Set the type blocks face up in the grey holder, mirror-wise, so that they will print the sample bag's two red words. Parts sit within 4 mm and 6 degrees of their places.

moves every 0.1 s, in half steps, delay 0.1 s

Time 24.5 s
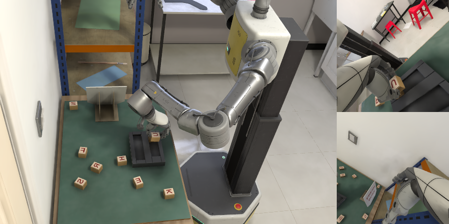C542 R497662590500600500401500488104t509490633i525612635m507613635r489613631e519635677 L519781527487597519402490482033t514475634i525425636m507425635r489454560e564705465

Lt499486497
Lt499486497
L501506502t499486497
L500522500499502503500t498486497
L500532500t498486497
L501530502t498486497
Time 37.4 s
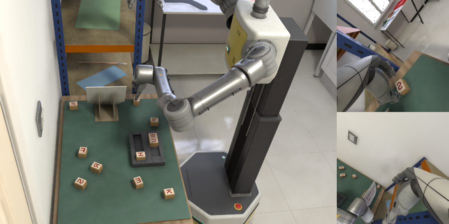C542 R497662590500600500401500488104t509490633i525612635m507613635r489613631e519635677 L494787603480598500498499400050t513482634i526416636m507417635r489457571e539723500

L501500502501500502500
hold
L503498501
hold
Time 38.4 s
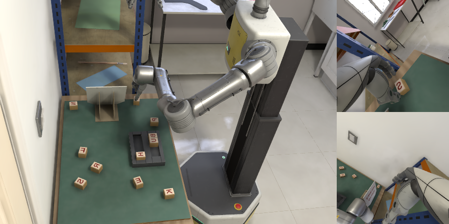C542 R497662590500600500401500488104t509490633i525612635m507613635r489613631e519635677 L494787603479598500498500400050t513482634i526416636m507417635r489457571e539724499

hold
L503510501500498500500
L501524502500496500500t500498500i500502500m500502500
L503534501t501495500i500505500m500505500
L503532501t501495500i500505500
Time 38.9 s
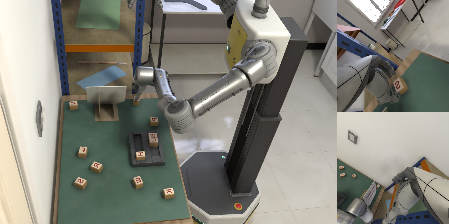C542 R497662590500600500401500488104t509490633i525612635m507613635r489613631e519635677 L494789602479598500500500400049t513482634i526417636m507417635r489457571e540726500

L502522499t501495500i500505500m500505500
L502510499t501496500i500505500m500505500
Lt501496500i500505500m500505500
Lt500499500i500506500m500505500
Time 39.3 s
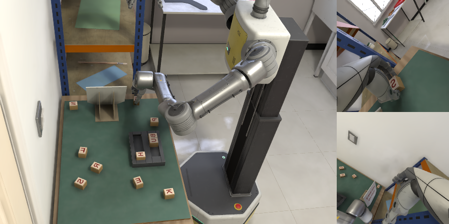C542 R497662590500600500401500488104t509490633i525612635m507613635r489613631e519635677 L494794602479598500500500400037t514476634i526423636m507423635r489457571e541729500

L502486499t500497499i500502499m500501499
L502470499t501491498i499503499m500503498r500500498
L502444499t501484497i499504499m500504498r500500497
L503430495500502500500t501485497i499506499m499506498r500500497
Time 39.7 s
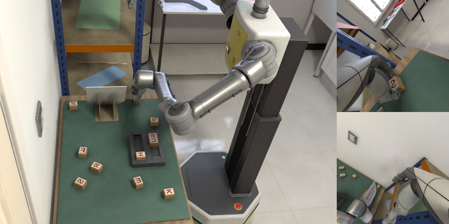C542 R497662590500600500401500488104t509490633i525612635m507613635r489613631e519635677 L494792602479598500500500400035t514476634i526425635m507425635r489457571e540727500

L506436473500514500500t501486497i499507498m499507498r500500497
L508458441497528499500t501487497i499508498r500500497
L511480402496544499500t501487497r500500497
L514492372494556500500t501486497r500500497
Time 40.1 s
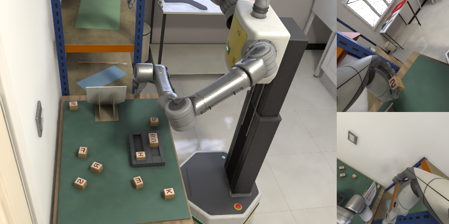C542 R497662591500600500401500488104t509490633i525612635m507613635r489613631e519635677 L495780597479598501491499400033t514475634i525425635m506425635r489456567e539716494

L515496357494562500500t501486497r500499497
L517496356496566499500t501486497r500499497
L519498355496568499500t500486497r500499497
L519500355496568501500t500486497r500499498e529480466
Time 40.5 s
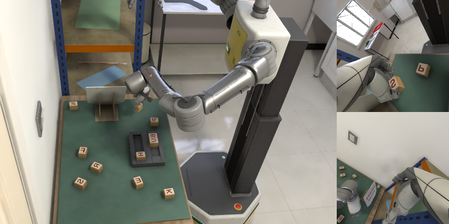C542 R497662590500600500401500488104t509490633i525612635m507613635r489613631e519635677 L497779569479598506451495413033t514475634i525425635m506425635r489456563e545704481

L516502354496566501500t500486497
L515502357494566502500t500486497r500498499
L516504359494566502500t500486497
L516504365494562502500t500486497e516486484
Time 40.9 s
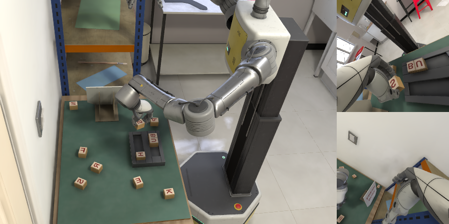C542 R497662590500600500401500488104t509490633i525612635m507613635r489613631e519635677 L501780540482597514417492445033t514475634i525425635m506425635r489454561e553700473

L515504388496550501500t500486497e513488488
L511502417496538501500t500486497e506494494
L508502453496522501500t500486497e500502500
L503502478496510501500t500486497e495502504
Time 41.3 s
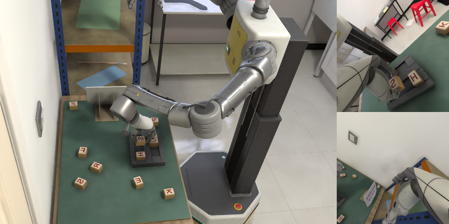C542 R497662590500600500401500488104t509490633i525612635m507613635r489613631e519635677 L503780517486597519403490478033t514475634i525425635m506425635r489453560e557698469

L503502495498504501500t500486497
Lt499486497
Lt499486497
Lt499486497
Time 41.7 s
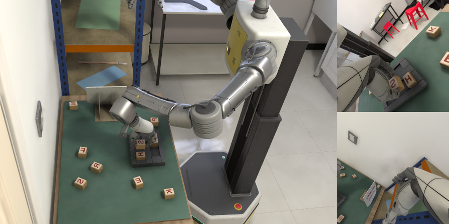C542 R497662590500600500401500488104t509490633i525612635m507613635r489613631e519635677 L504781514486597519402489483033t514475634i525425635m506425635r489453560e557697469

Lt499486497
Lt499486497
Lt499486497
Lt499486497
Lt499486497
L501498504t499486497
Lt499486497
Lt499486497
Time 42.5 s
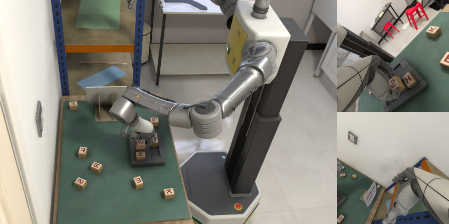C542 R497662590500600500401500488104t509490633i525612635m507613635r489613631e519635677 L503781514486597519402489483033t514475634i525425635m506425635r489453560e557698469

Lt499486497
Lt498486497
L503506501t498486497
L503522501500502500500t498486497
L501532502t498486497
L500530500t498486497
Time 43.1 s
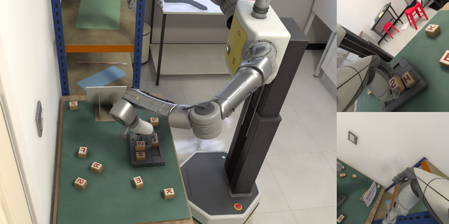C542 R497662590500600500401500488104t509490633i525612635m507613635r489613631e519635677 L503785514487597519402490484033t514475634i525425635m506425635r489453560e557700470

L503520501t498486497
L506510500499500498500t498486497
L504504499500500494500t498486497m500506499
L499504498502500487500t498486497
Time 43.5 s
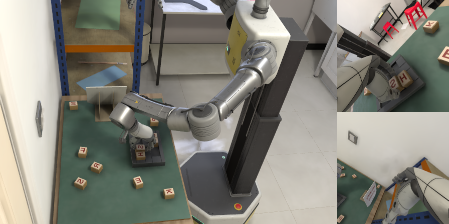C542 R497662590500600500401500488104t509490633i525612635m507613635r489613631e519635677 L504788514488597519402491484033t514475634i525425635m506425635r489453560e556702470

L498508501501500485500t498486497
L498508501501500489500t498486497
L500506500501500496500t498485497m500506498
Lt498486497
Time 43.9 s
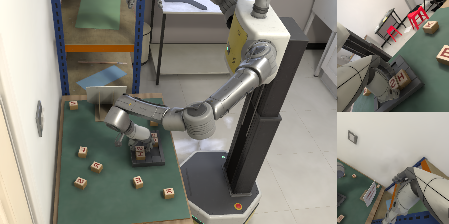C542 R497662590500600500401500488104t509490633i525612635m507613635r489613631e519635677 L503790513496598520401499484033t514475634i525426635m507425635r489453560e553704474

Lt497486497
Lt497485497
L501498502t497485497
Lt499493498i500503499m500503499
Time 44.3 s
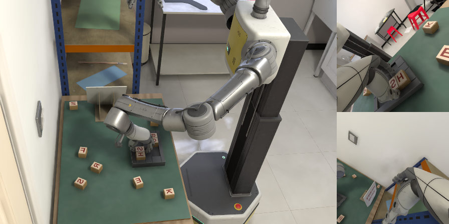C542 R497662590500600500401500488104t509490633i525612635m507613635r489613631e519635677 L503790513496598520401499484033t514475634i525426635m507426635r489453560e553705474

L503498501t500501500i500501500m500501500
L503500501i500499500m500499500
hold
L501498502t500500499i500498500m500499500
Lt500501500i500498500m500499500
L503490501t499505500i500494500m500495500
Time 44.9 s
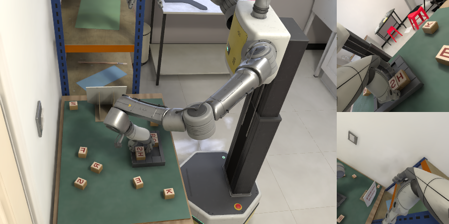C542 R497662590500600500401500488104t509490633i525612635m507613635r489613631e519635677 L503791513496598520401499484037t514477634i525424635m507424635r489453560e553705474

L503478501t499506500i500491500m500492500r500502505
L503464501500500500500t499504500i500493500r500503507
L503454501t500501500i500497500r500503507e497474497
L503458497497490499500r500501506
